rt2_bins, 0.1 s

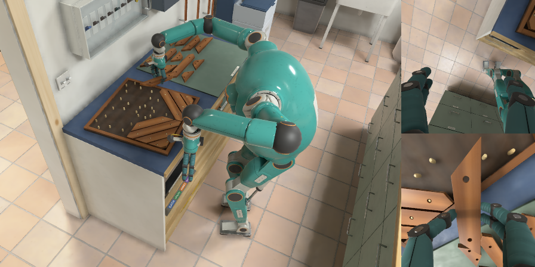R 547 -264 71, 1 -2 -100, 66 -75 2, 38, tips 0 -28 145, 12 28 146, -12 28 146. L 301 414 225, 0 0 -100, 0 -100 0, 126, tips 0 75 145, 12 -74 147, -12 -74 147. Base. Camera 238 1226 1209, 3 -70 -71, -99 -10 6

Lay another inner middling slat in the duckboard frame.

0 139 147 128 129 127 123 207 128 128 128 128 128 128 128 128 128 128 128 128 128 128 128 0 128 128 128 128 128 128 128 128 128 128 128 128
